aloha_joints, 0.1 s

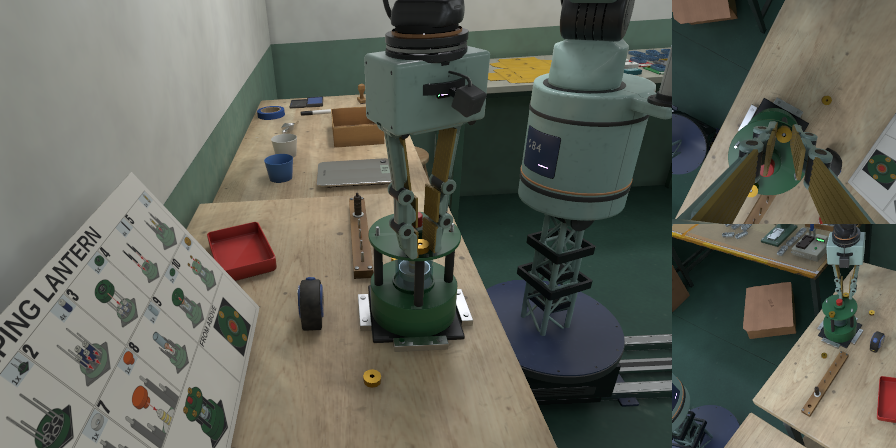R joints -34 46 82 0 52 -58, 773 499 181, 0 0 -100, 100 4 0, 23. Torso joints 233. Base. Camera 1049 998 525, -26 -83 -49, -94 33 -6
[-0.591, 0.809, 1.435, 0.000, 0.902, -1.018, 0.13, 0.233, 0.000, 0.000, 0.000]

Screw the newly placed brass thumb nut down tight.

[-0.592, 0.807, 1.439, -0.002, 0.896, -0.642, 0.00, 0.233, 0.000, 0.000, 0.000]
